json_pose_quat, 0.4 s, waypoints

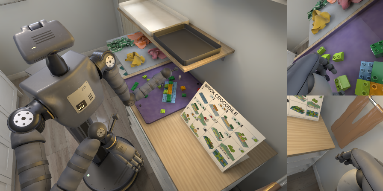R 420 -75 228, 0 0 -100, 99 15 0, 96, tips 15 -12 123, 21 106 124, 4 106 125, -13 107 122, -28 104 102. L 216 585 40, 0 0 -100, 89 -45 0, 27, tips 15 -18 124, 15 -76 125, 6 -43 74, -10 -40 66, -22 -39 60. Base. Camera 676 -266 976, -40 54 -74, 85 53 -7
{"right": {"position": [0.420, -0.075, 0.228], "rotation": [0.001, 0.653, 0.758, -0.001], "gripper": 0.096, "thumb": [0.015, -0.012, 0.123], "index": [0.021, 0.106, 0.124], "middle": [0.004, 0.106, 0.125], "ring": [-0.013, 0.107, 0.122], "little": [-0.028, 0.104, 0.102]}, "left": {"position": [0.216, 0.585, 0.040], "rotation": [0.001, -0.852, -0.524, 0.000], "gripper": 0.027, "thumb": [0.015, -0.018, 0.124], "index": [0.015, -0.076, 0.125], "middle": [0.006, -0.043, 0.074], "ring": [-0.010, -0.040, 0.066], "little": [-0.022, -0.039, 0.060]}, "base": [0.000, 0.000, 0.000]}

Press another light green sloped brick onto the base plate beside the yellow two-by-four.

{"right": {"position": [0.420, -0.075, 0.229]}, "left": {"position": [0.216, 0.585, 0.027], "rotation": [0.000, -0.854, -0.521, 0.000], "gripper": 0.016, "thumb": [0.015, -0.023, 0.124], "index": [0.015, -0.067, 0.125], "ring": [-0.010, -0.041, 0.066], "little": [-0.021, -0.039, 0.060]}, "base": [0.000, 0.000, -0.001]}
